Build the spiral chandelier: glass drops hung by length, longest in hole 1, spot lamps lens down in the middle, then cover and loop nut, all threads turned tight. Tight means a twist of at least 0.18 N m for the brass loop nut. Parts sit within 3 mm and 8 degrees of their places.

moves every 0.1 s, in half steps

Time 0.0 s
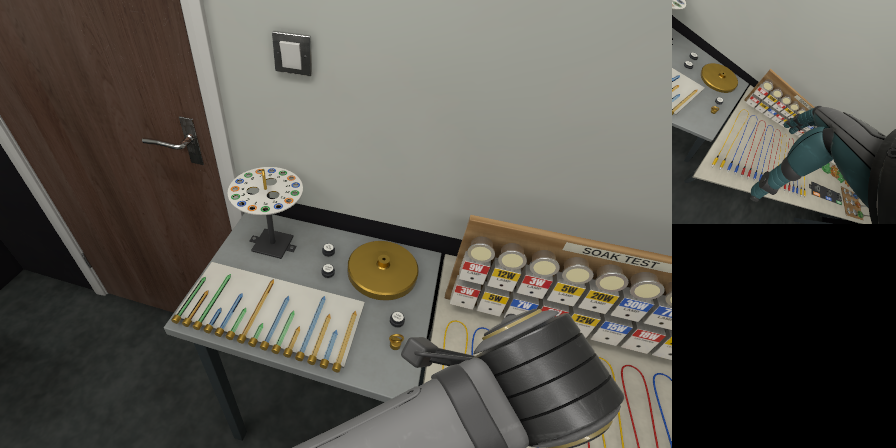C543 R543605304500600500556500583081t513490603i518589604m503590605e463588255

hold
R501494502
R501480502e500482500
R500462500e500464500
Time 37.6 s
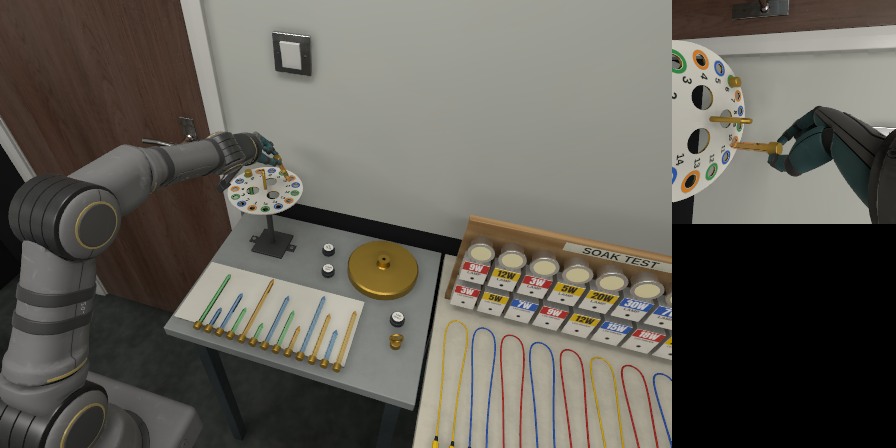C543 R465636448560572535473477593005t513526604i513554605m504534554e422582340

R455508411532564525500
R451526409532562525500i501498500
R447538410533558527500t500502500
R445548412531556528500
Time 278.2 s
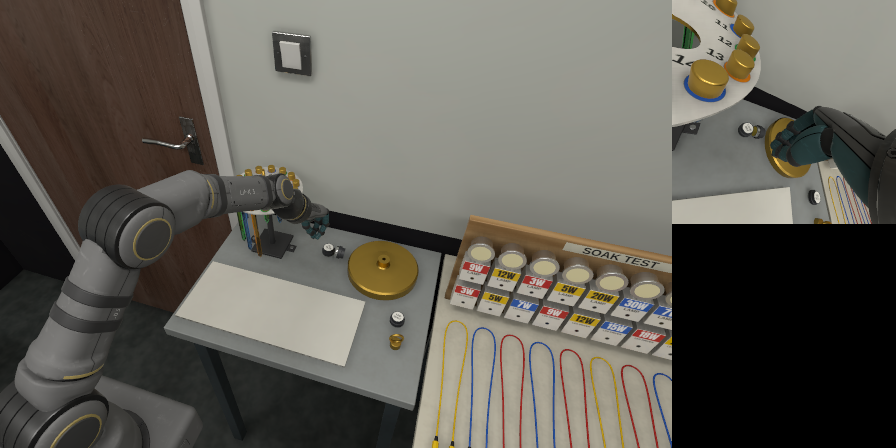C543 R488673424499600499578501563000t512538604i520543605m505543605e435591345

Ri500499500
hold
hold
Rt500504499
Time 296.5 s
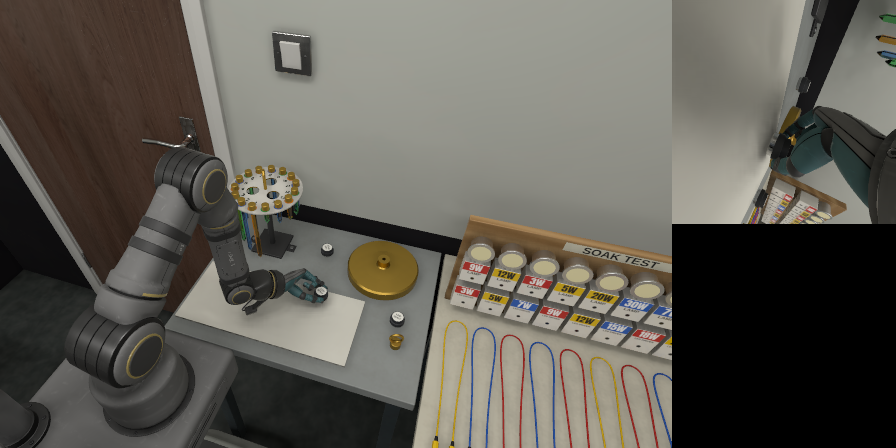C543 R492705404581555477528499596015t506524604i513565606m505538553e444599380

Rt500498500i500502500
Rt500498500i500502500
Rt500496500i500504500
Rt503486500i500509500m500499504
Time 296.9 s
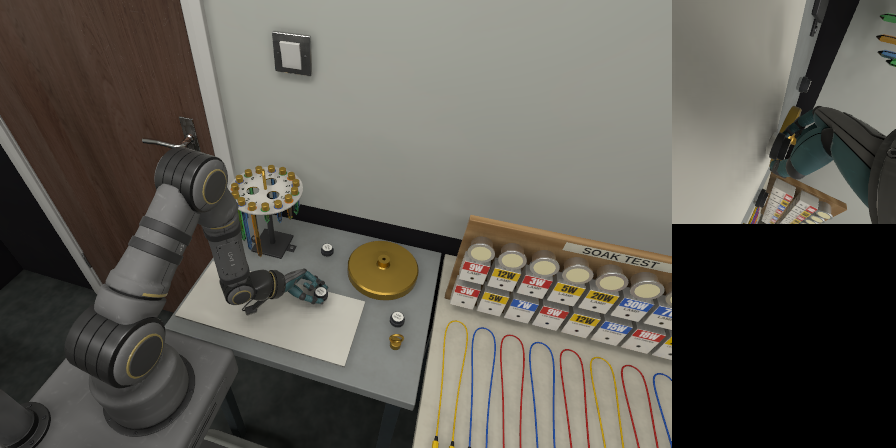C543 R492705404581555477528499596020t506520604i513568605m505537553e444599380

Rt505486501m500500505
Rt505489500i500504500m500500505
Ri500499500m500500505
Rt502498500i500497500m500499504
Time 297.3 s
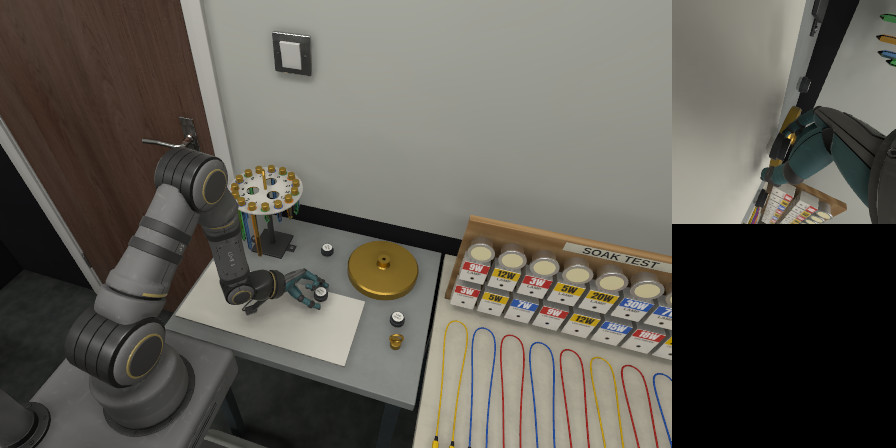C543 R492705404581555477528499596035t511508604i513574606m505537559e444599380

Ri500498500
Rm500500502
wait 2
R496490501
R493478501
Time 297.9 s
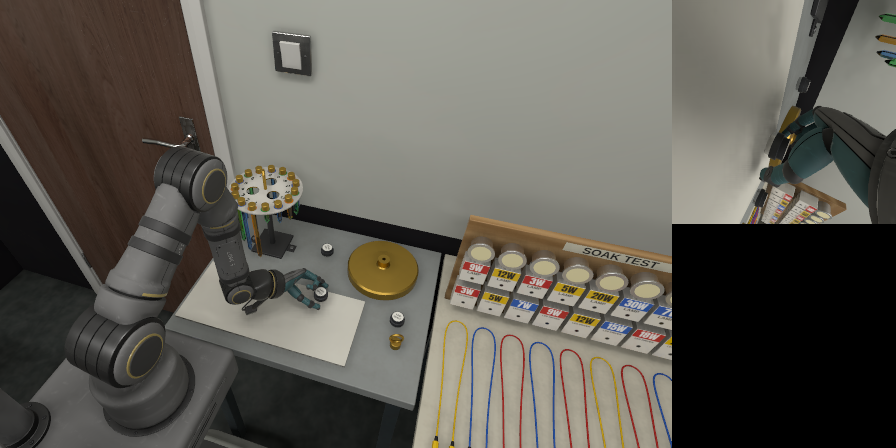C543 R492705404581555477528499596034t512507605i513572606m505537562e444599380

R490460504
R490452504501502501500
R494458503507504510500
R500470500513508520500
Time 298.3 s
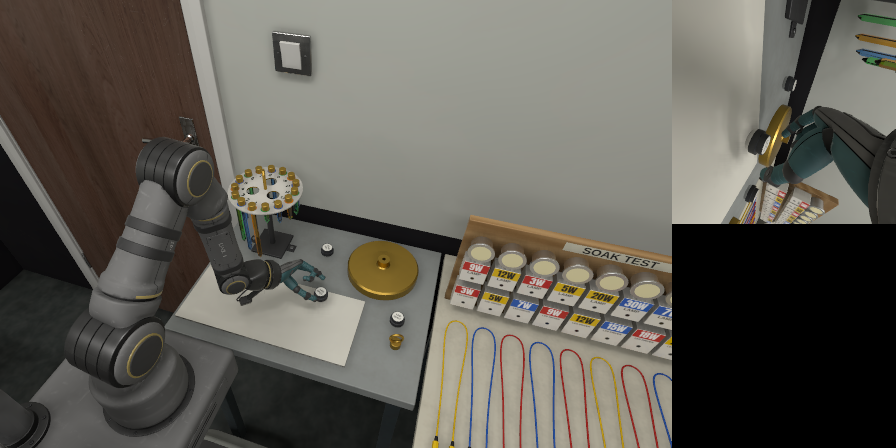C543 R490697404578558477529498596034t512507605i513572606m505537562e441592376

R506480497520510528500
R509484498526514534500
R511484498528516539500
R516484496531520545500
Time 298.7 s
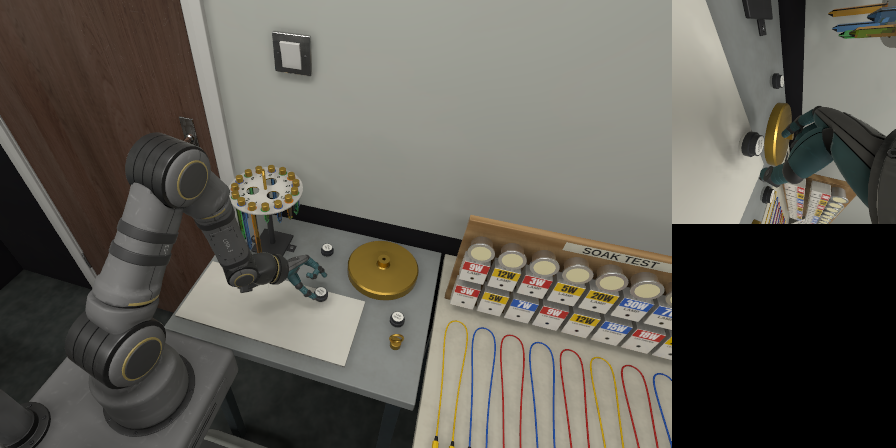C543 R490695404565574481537491593034t512507605i513572606m505537562e442586368

R519484494531524548500
R519486494529526549500
R517486495529526549500
R519488496528528551500
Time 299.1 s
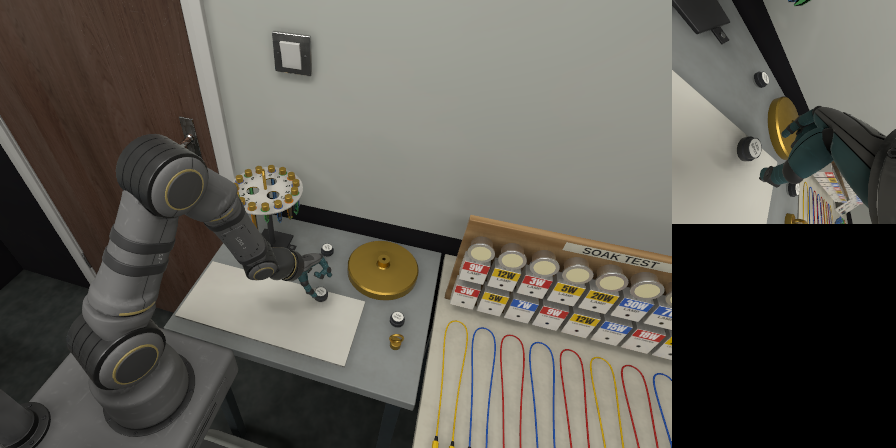C543 R493693403534594490556489582034t512507605i513572606m505537562e445581358

R519488496525530551500
R517490498521530549500
R511494498515524540500
R509498498510518529500
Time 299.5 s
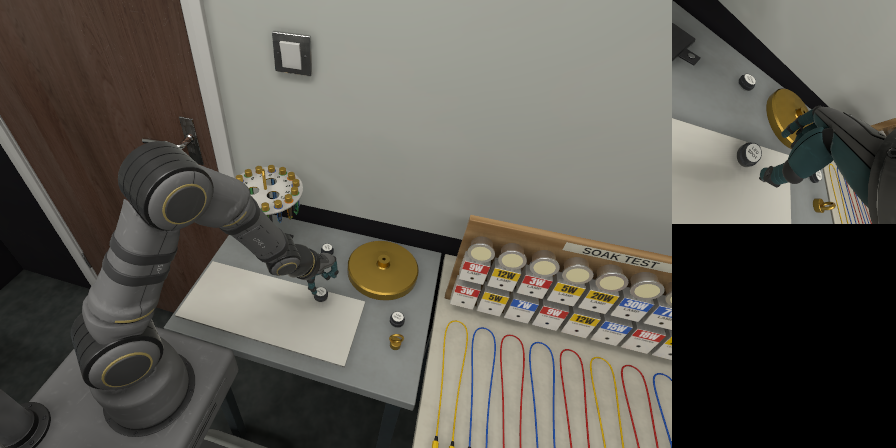C543 R494691403505600499571497570034t512507605i513572606m505537563e448579351

hold
R501502501502504509500
hold
R501500501
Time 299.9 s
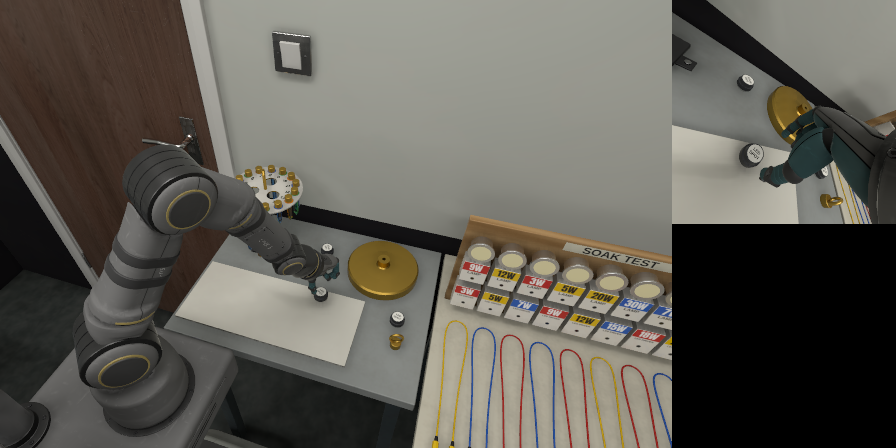C543 R494692403500600500573500568034t512507605i513572606m505537563e450579350

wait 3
Rt501499500i500501500
Rt500496500i502505500m499501509
Rt500489500i504511500m499511528
Rt500485499i505515499m499537540
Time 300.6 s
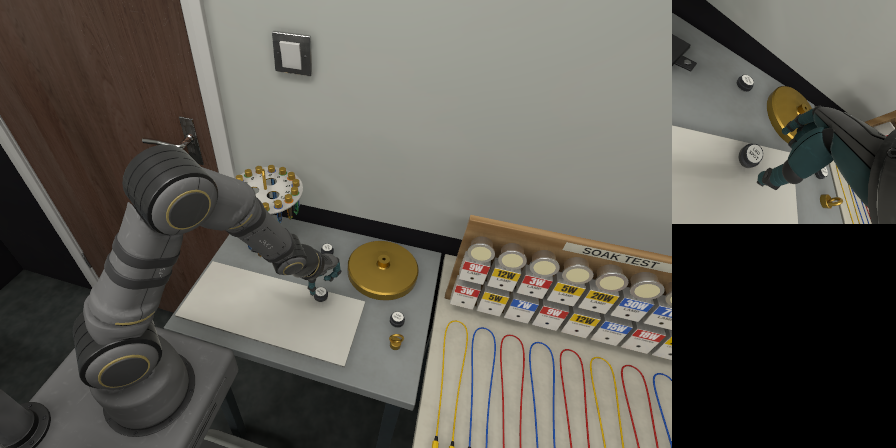C543 R494692403500600500573500568048t512500605i515580606m504541582e450579350

Rt500487498i505510499m501549531
Ri504506499m501540515
Rm501523501
Rt500498500m500509499
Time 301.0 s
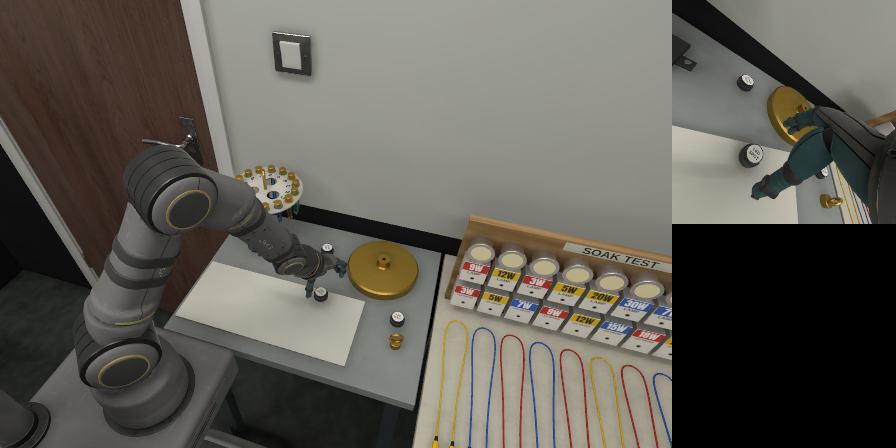C543 R494692403500600500573500568081t512491603i520589604m505586606e450579350

hold
Rm500501500
R499504501t500509501i500497501m500495500
R493512504t500512501i500491501m500490500
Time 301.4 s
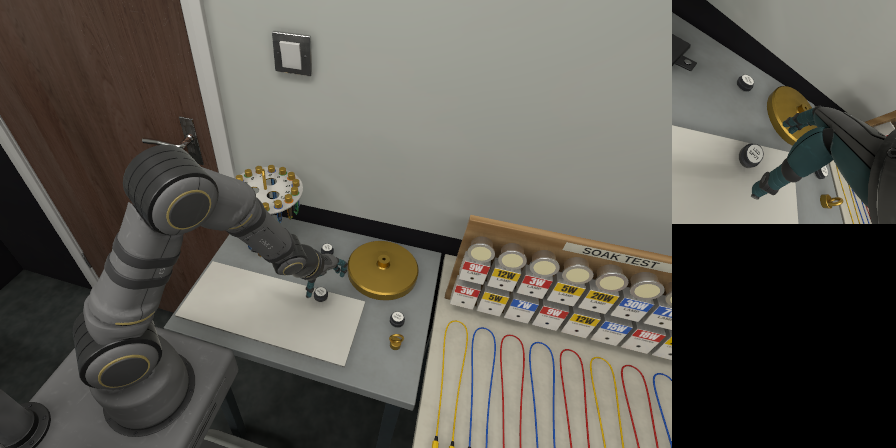C543 R494692403500600500573500568080t512494604i520587605m505587605e450580350

R488524508t500513501i500488501m500488500
R487534509t500512500i500489500m500488500
R490538507t500512500i500490499m500488500
R496536504t500505500i500489500m500489500
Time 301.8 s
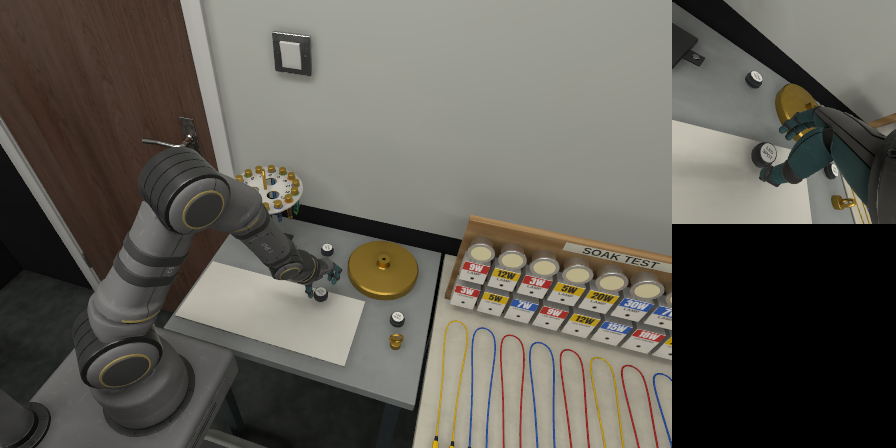C543 R492698404500600500573500568050t512509605i520572605m505571605e453582353

R497530503t500506500i500495500m500495500
R499522501t500501500
R500514500t500505500i500499500m500499500
Rt500502500i500497500m500498500
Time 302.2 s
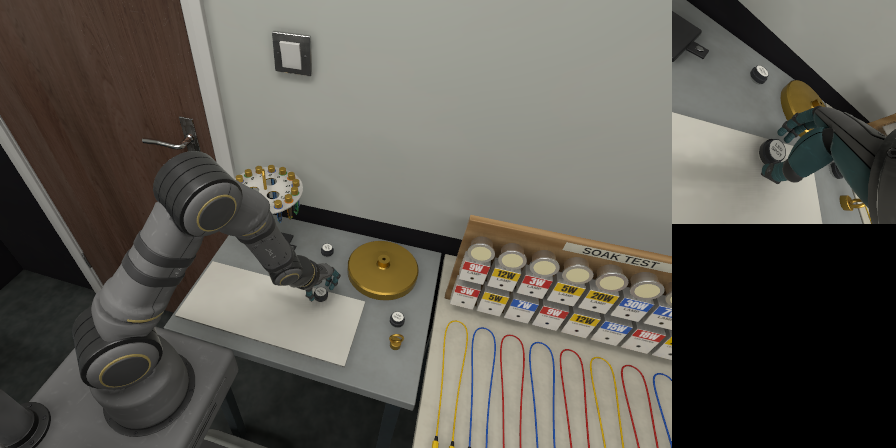C543 R492702404500600500573500568043t512513605i520568605m505568605e456585354

Rt500503500i500498500
Rt500499500m501500500
Rt500499500i500499500m500499500
Rt500499500
Rt500504500i500496500m500496500
Rt500505500i500495500m500495500
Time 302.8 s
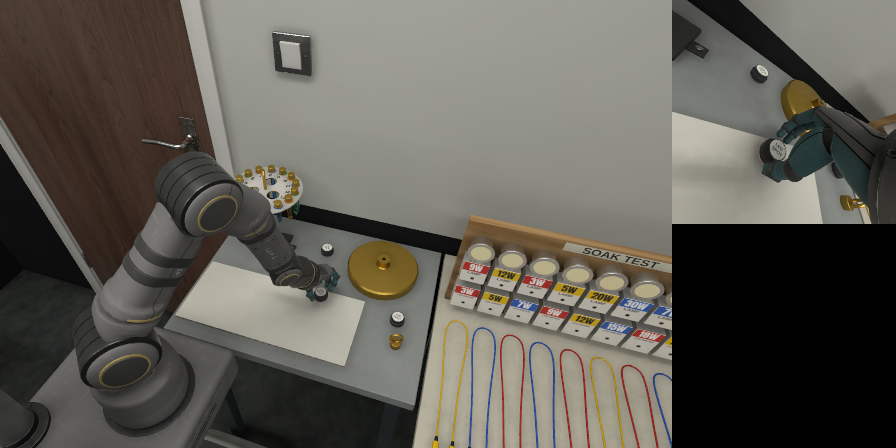C543 R492702404500600500573500568037t513514605i520564605m505564605e456585354

Rt500505500i500495500m500495500
R501500501t500504500i500495500m500495500
Rt500504500i500495500m500495500
Rt500504500i500495500m500495500
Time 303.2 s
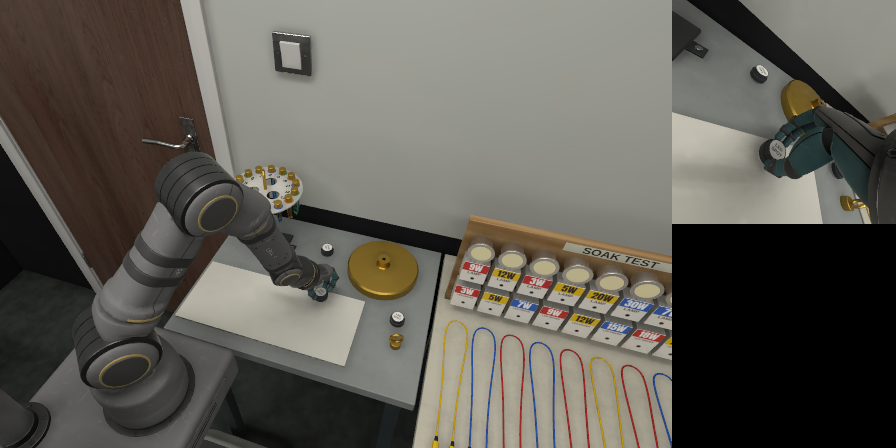C543 R492702405500600500573500568026t513519605i520558606m505558605e456585354

R500500500t500502500i500494500m500495500
Rt500503499i500498499m500499499
Rt501511497i499496498m500497498
Rt502518495i499493498m500494497
Rt502520494i499491497m500492497
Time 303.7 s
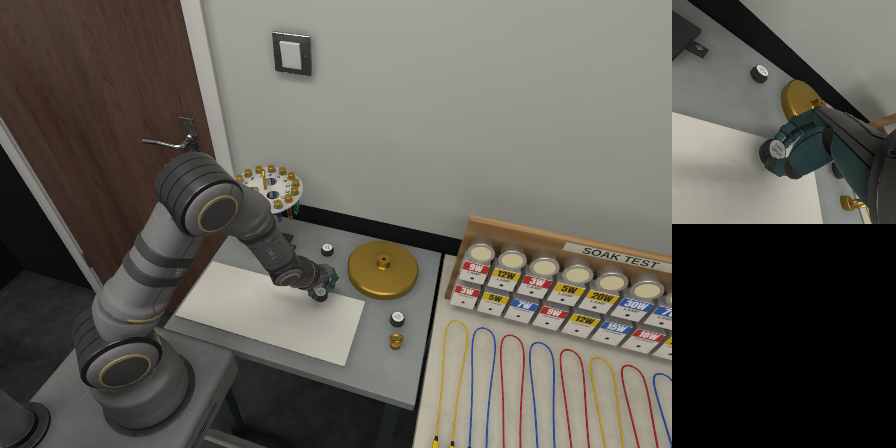C543 R492702404500600500573500568024t513520604i520557605m505557605e456585354

Ri499490497
Rm500491497
hold
Rt502518495
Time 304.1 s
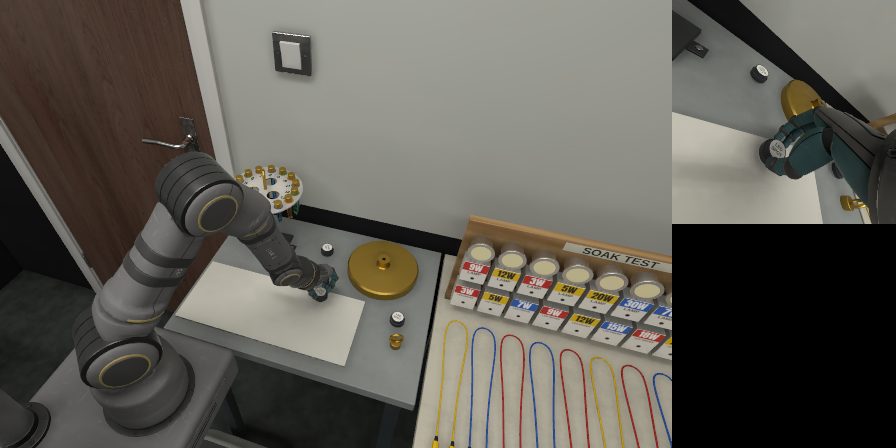C543 R492702404500600500573500568023t513521604i521556605m506557605e456585354

hold
R500498500
R500492500
R500482500
R501472501
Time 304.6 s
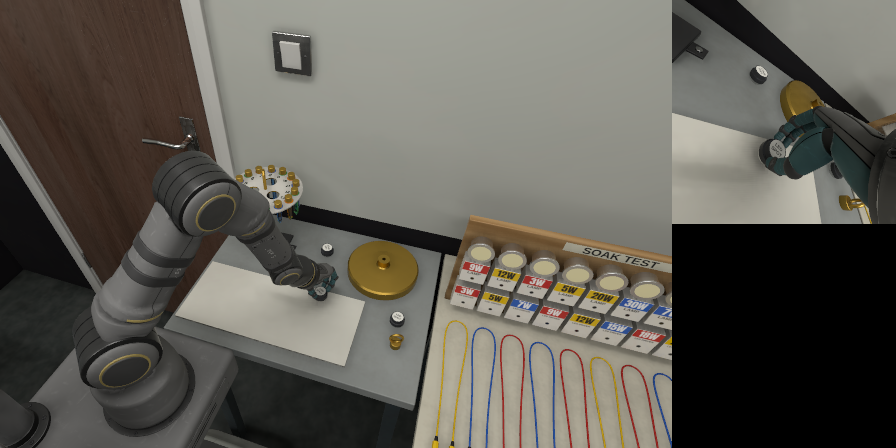C543 R492701404500600500573500568023t513521604i521556605m506557605e455584354

R501460504501502499500
R504444510502504496500
R506432521505506493500
R508428539509510489500
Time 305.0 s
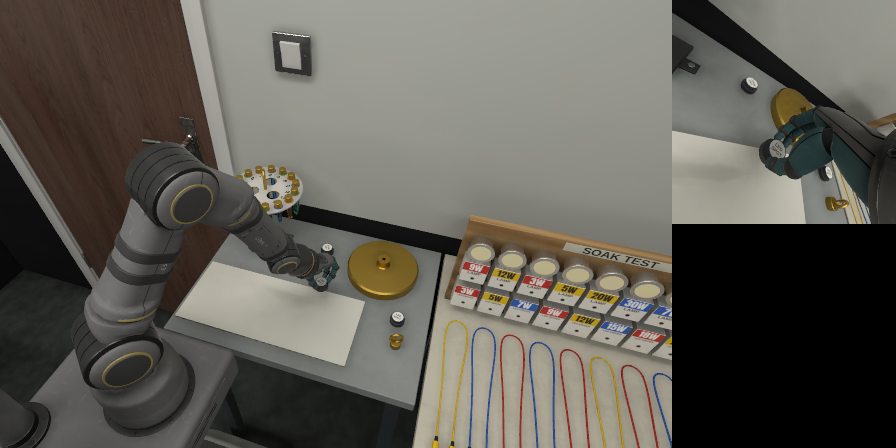C543 R492693405501600501574498567023t513521604i521556605m506557605e448580352

R513428559513514485500
R517424577518518481500e455490517
R518418593521520481500
R513416600520520484500
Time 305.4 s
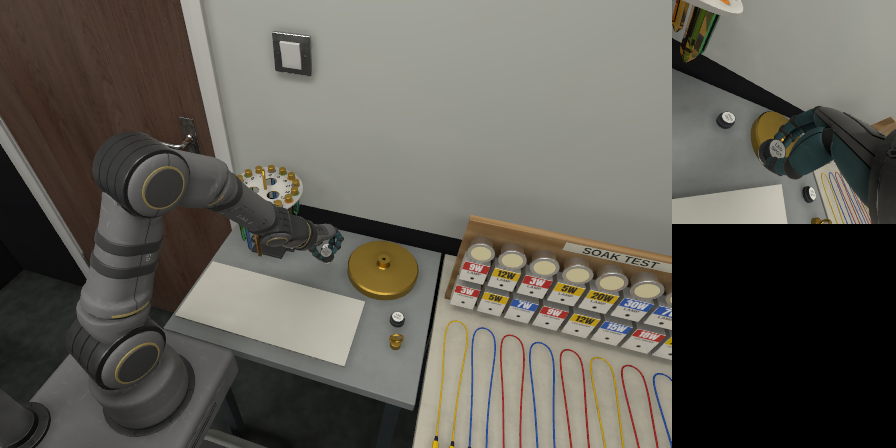C543 R495680416511599509579486560023t513521604i521556605m506557605e439577355

R504414605520520487500
R493414607520520489500
R484414607519520494500
R473416604517520498500
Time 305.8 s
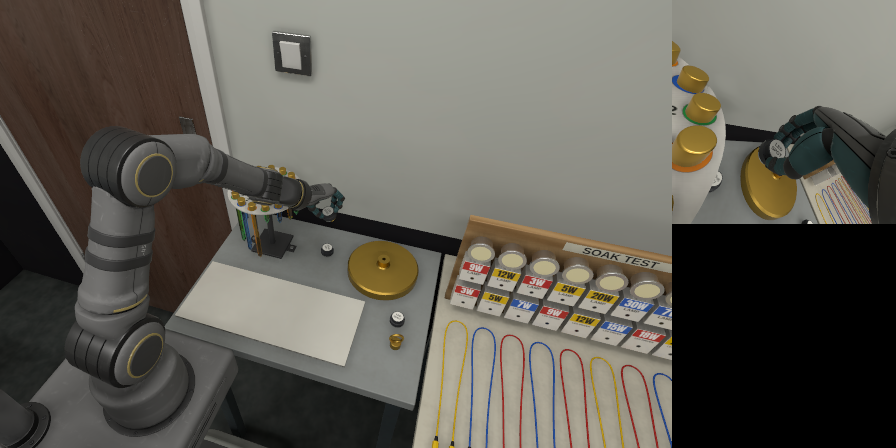C543 R495663438521596520584471545023t513521604i521556605m506557605e434578360

R459416600515518502500
R442422597511520506500
R427430586505520512500
R407450570496520520500
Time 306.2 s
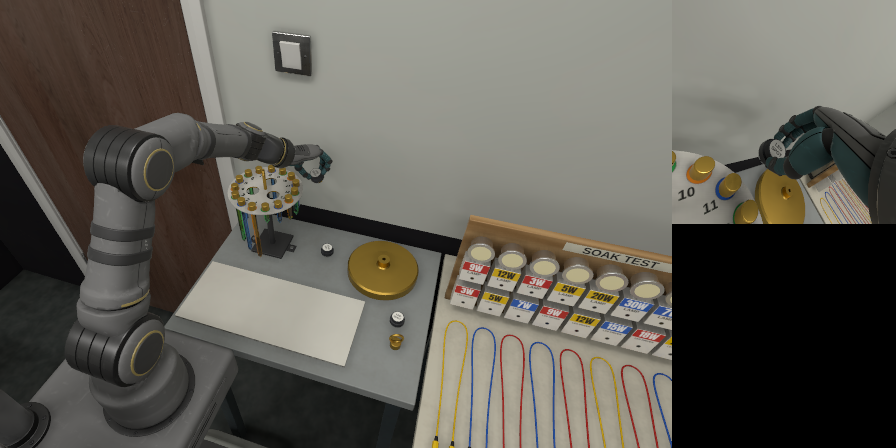C543 R486648456521595524590471532023t513521604i521556605m506557605e432580364

R393472550486520526500
R387500522473518530500
R397520500468514530500
R423528487471510524500
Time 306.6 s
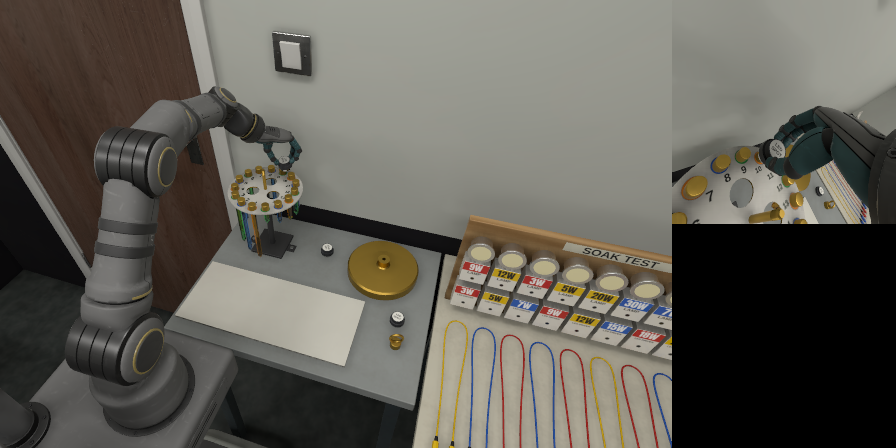C543 R469646461509599513596488525023t513521604i521556605m506557605e431585371

R451524485480506516500
R476516489488502508500
R492508494
hold
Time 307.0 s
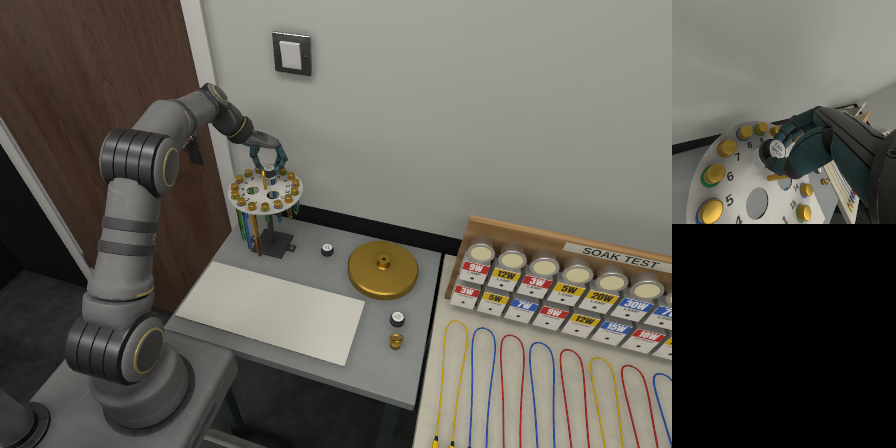C543 R459650459500600501597500522023t513521604i521556605m506557605e431586373

R501500499499500501500
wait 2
R503500500
hold
Rt503518495i498490498
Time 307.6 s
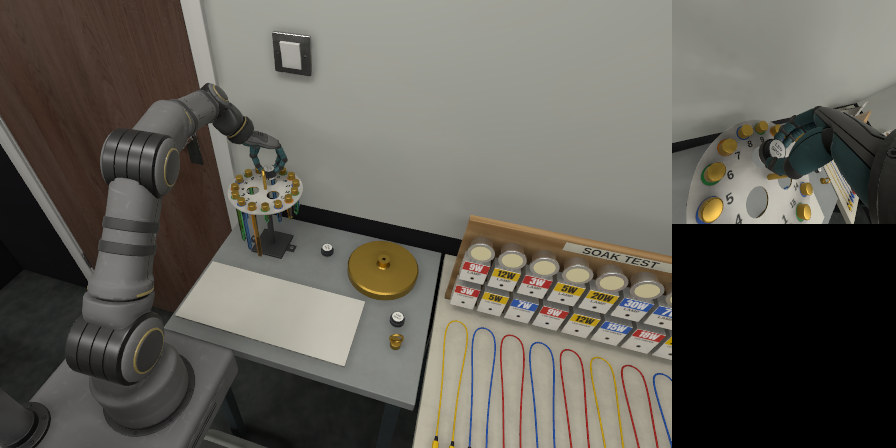C543 R459650459500600500597500523023t513521604i521556605m506557605e431587373

hold
hold
R501506499501500499500
R501512499502500496500
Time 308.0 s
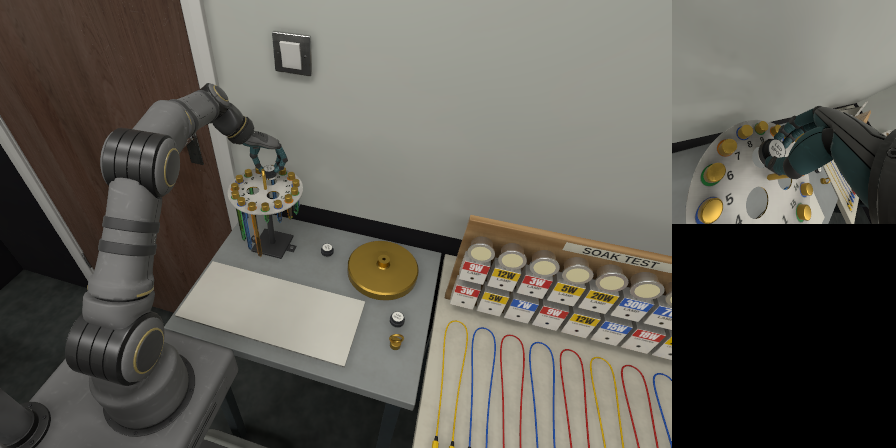C543 R459650459500600500597500523023t514521604i520557606m506556605e431587373

R501516499
R501514499
R501512499
R500508500
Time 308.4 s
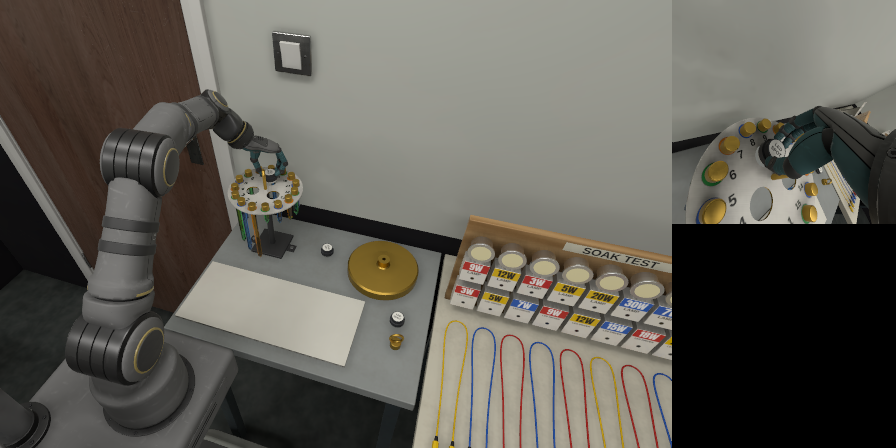C543 R460653458502600501597498522023t514521604i520557606m506556605e430587374

R500508500
R500508500
R501510499
R501510499
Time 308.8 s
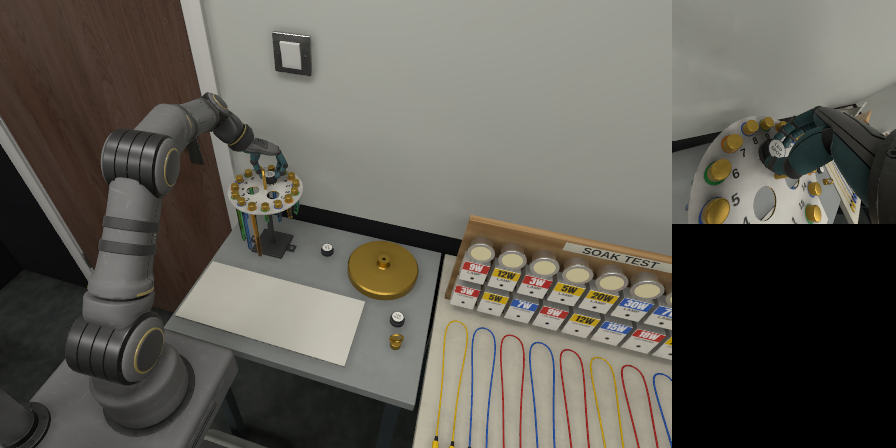C543 R459655458502600501597498523023t514521604i520557606m506556605e430587374

hold
R503504500
hold
hold
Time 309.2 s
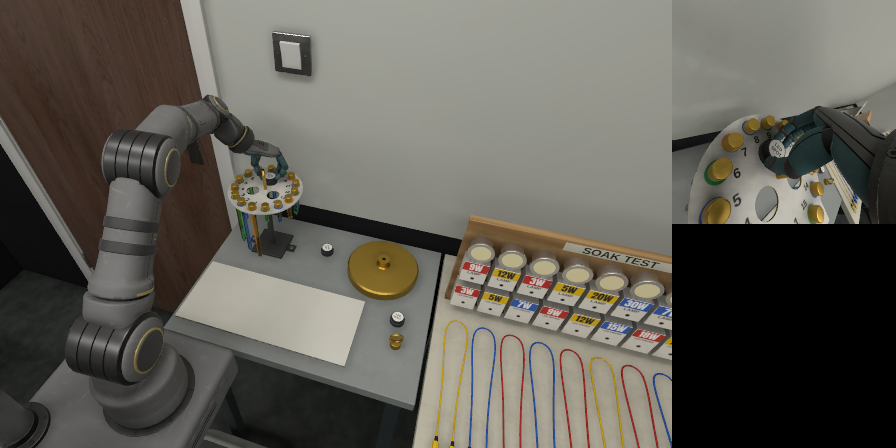C543 R460656458502600501597498522023t514521604i520557606m506556605e431587374

hold
Rt500509498i499495499m500496499
Rt499500500i500499500m500499500
Rt500499500i500501500m500501500
Rt500499500i500502500m500502500
Rt500499500i500502500m500503500
R500500500t500498500i500503500m500503500
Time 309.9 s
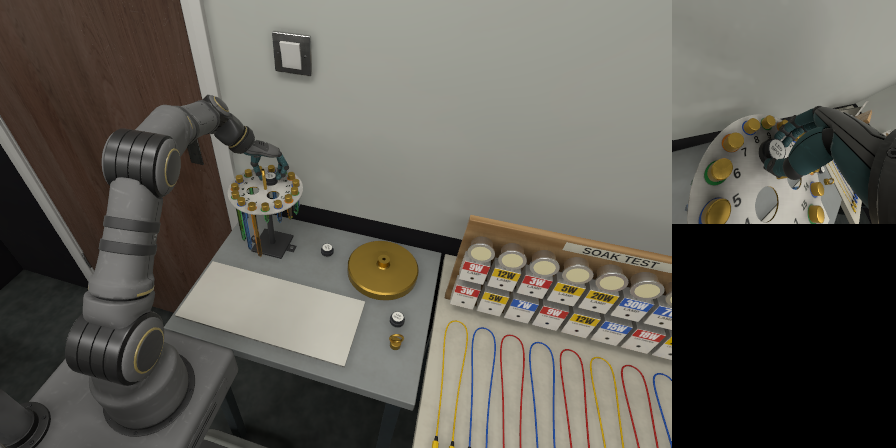C543 R460656458502600501597498522028t513518604i521559606m506559605e431587374

R500500500t500493500i500508500m500507500
Ri500506500
Rt499496500
Ri499501499
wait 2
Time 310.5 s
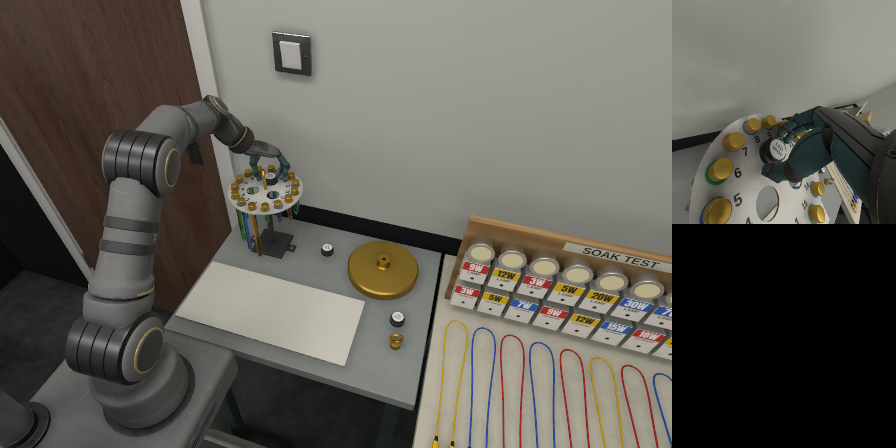C543 R459656458502600501597498522040t513512604i520565605m506565605e431587374

Rt500501500
R501498499
R501490499
R501480499
R502470509507500499500
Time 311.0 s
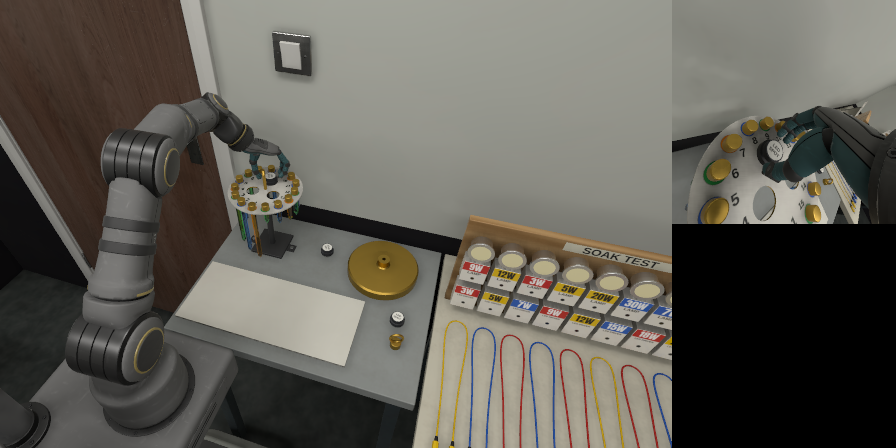C543 R459654458502600501597498523040t513513604i520566605m506565605e430587374

R508464523517496495500
R521464535526492490500
R541468538530488483500
R571476530531486477500
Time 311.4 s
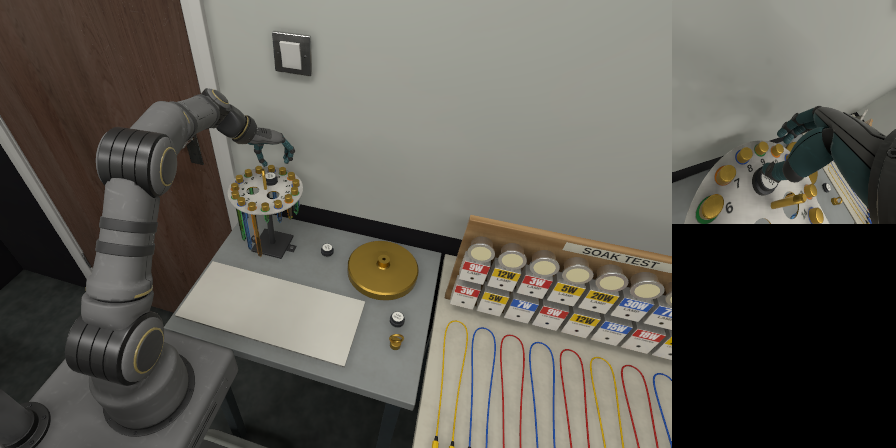C543 R464648465508598516596488526040t513513604i520566605m506565605e430586372

R601482518527480470500
R622490502521474467500
R631498485510470466500
R627514467500466470500
